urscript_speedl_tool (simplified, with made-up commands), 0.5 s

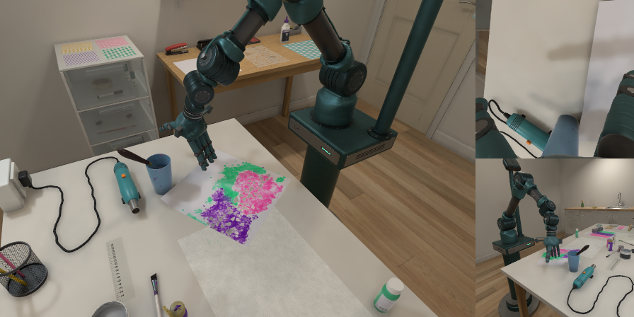R -168 593 779, -27 95 15, 82 31 -48, 126, tips 0 -101 126, 35 97 134, 12 100 131, -12 96 135, -35 102 129. Camera 667, 1 63 77, 100 -2 0

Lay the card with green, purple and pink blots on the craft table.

speedl(in_tool([-0.001, -0.012, 0.064, -0.15, 0.01, 0.00]), a=5)
rq_move(0)
set_thumb([0.000, 0.000, 0.000])
set_index([0.000, 0.000, 0.000])
set_middle([0.000, -0.002, 0.004])
set_ring([0.000, 0.000, 0.000])
set_little([0.000, 0.000, 0.000])
